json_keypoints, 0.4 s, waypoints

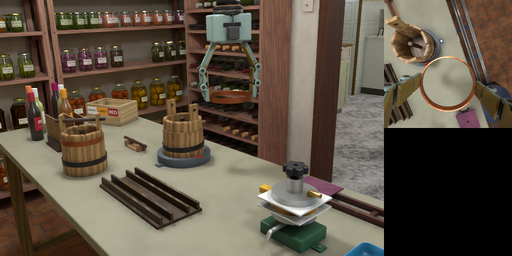R 763 163 1012, -1 0 -100, -68 -73 1, 135. Base. Camera 173 1146 1243, 58 -77 -28, -80 -59 -4
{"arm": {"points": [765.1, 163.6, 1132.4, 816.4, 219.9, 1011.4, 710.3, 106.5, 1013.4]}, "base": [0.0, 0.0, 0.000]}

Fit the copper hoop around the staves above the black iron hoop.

{"arm": {"points": [913.0, 199.4, 1169.0, 963.7, 250.7, 1049.0, 861.6, 148.7, 1048.9]}}
